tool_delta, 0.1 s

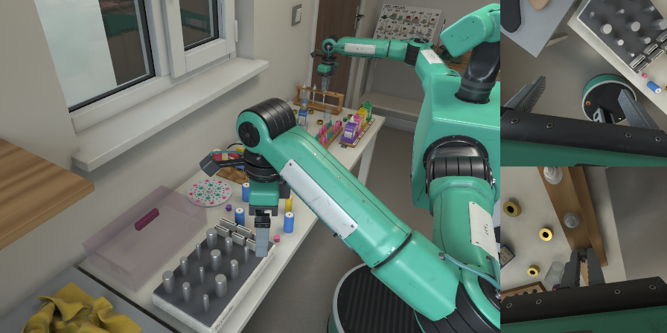R 361 673 1660, -1 100 -1, 64 1 77, 11. L 21 468 490, -2 100 -1, 3 1 100, 110. Base. Camera 783, 0 56 83, 100 0 0

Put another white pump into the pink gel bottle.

R500500488500500500497 L500500500 B500500500
